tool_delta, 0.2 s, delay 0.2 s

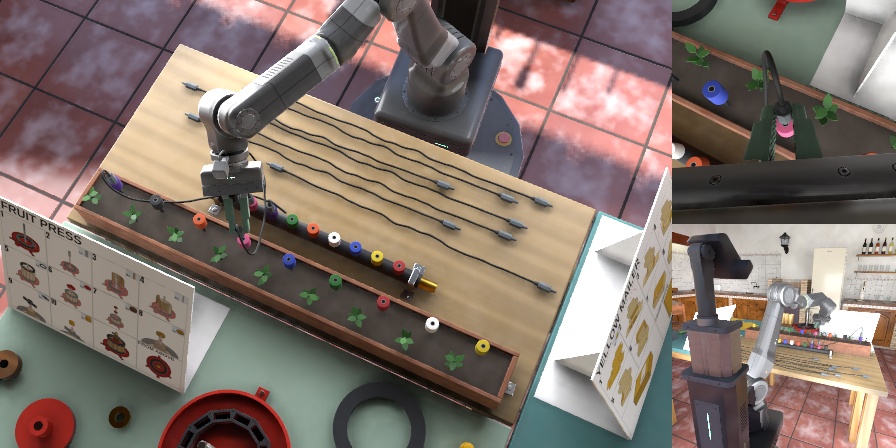R -228 1349 551, 5 71 -71, -100 0 -7, 14. Base. Camera 1519, -3 92 38, 100 3 0

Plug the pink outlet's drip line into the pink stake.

R490500510500501500486
